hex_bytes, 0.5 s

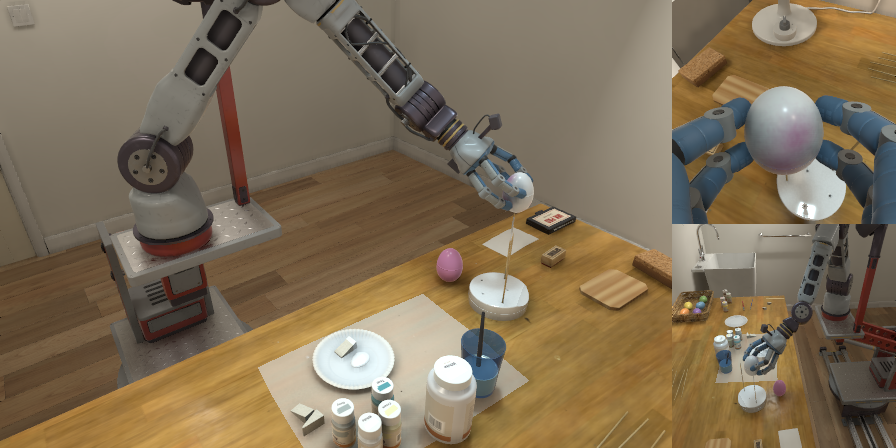R 330 455 872, 71 58 -40, -50 1 -87, 42, tips 19 -29 146, 18 29 146, -18 30 146, -18 -30 146. Base. Camera 1460, -2 51 86, 100 5 0

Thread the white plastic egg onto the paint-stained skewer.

7CC800825800800800C7F800800800800800800800800800800800800800800800
